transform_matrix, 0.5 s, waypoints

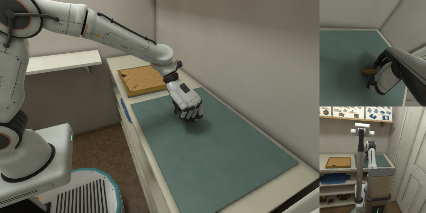R 702 -76 868, -1 0 -100, 44 -90 0, 5, tips 25 47 154, 26 84 156, 9 64 89, -15 61 79, -31 60 72. Base. Camera 398 -493 1326, 31 73 -61, 92 -39 0
matrix: 0.897 0.443 -0.007 0.702 0.443 -0.897 0.000 -0.076 -0.006 -0.003 -1.000 0.868; gripper: 0.005; thumb: 0.025 0.047 0.154; index: 0.026 0.084 0.156; middle: 0.009 0.064 0.089; ring: -0.015 0.061 0.079; little: -0.031 0.060 0.072
base: 0.000 0.000 0.000

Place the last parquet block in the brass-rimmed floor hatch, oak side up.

matrix: 0.490 0.872 -0.001 0.693 0.872 -0.490 0.006 -0.069 0.005 -0.004 -1.000 0.868; gripper: 0.000; thumb: 0.026 0.054 0.152; index: 0.027 0.077 0.154; ring: -0.015 0.062 0.079
